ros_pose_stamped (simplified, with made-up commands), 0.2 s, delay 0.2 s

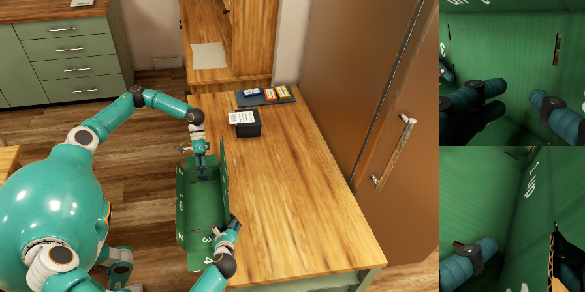R 570 -59 876, 14 87 -47, 84 14 52, 28, tips 0 -22 145, 12 24 147, -12 24 147. L 513 148 904, 0 -66 -75, 7 75 -66, 20, tips 0 24 148, 12 -13 147, -12 -13 147. Base. Camera 490 -683 1898, 8 70 -71, 99 -14 -3
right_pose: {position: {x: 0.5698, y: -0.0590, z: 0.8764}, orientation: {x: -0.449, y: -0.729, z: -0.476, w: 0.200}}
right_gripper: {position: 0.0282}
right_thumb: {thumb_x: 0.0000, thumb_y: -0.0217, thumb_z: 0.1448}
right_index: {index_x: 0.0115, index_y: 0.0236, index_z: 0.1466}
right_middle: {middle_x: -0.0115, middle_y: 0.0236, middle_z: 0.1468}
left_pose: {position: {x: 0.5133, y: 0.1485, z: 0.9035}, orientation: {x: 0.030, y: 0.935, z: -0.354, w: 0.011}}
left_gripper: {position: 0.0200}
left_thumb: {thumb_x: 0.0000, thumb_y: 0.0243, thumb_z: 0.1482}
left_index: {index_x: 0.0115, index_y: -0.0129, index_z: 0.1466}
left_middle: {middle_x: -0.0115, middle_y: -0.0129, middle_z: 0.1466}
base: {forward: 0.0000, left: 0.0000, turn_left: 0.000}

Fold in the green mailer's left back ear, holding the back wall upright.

right_pose: {position: {x: 0.5706, y: -0.0591, z: 0.8667}, orientation: {x: -0.451, y: -0.731, z: -0.474, w: 0.197}}
right_gripper: {position: 0.0402}
right_thumb: {thumb_x: 0.0000, thumb_y: -0.0354, thumb_z: 0.1478}
right_index: {index_x: 0.0115, index_y: 0.0199, index_z: 0.1455}
right_middle: {middle_x: -0.0115, middle_y: 0.0237, middle_z: 0.1469}
left_pose: {position: {x: 0.5513, y: 0.2466, z: 0.9027}, orientation: {x: 0.038, y: 0.933, z: -0.358, w: 0.007}}
left_gripper: {position: 0.0104}
left_thumb: {thumb_x: 0.0000, thumb_y: 0.0149, thumb_z: 0.1458}
left_index: {index_x: 0.0115, index_y: -0.0130, index_z: 0.1466}
left_middle: {middle_x: -0.0115, middle_y: -0.0132, middle_z: 0.1465}
base: {forward: 0.0001, left: -0.0001, turn_left: 0.000}
